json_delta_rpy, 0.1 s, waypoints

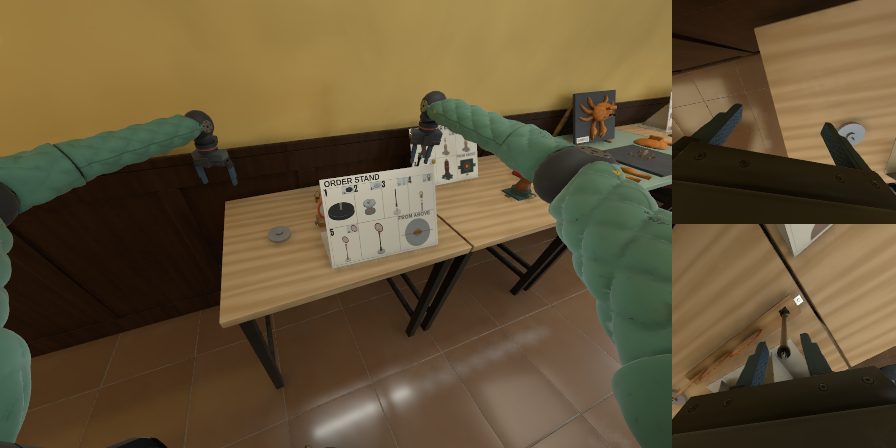R 1068 -246 220, 0 0 -100, 3 -100 0, 45. L 880 539 183, 0 0 -100, 0 -100 0, 110. Camera 152 12 616, 76 8 -64, 10 -100 0

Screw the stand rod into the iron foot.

{"right": {"position": {"x": 0.1, "y": -0.2, "z": 0.2}, "rotation": {"roll": -0.5, "pitch": 0.4, "yaw": 0.0}, "grip": 0.03}, "left": {"position": {"x": 0.0, "y": 0.5, "z": -0.9}}}
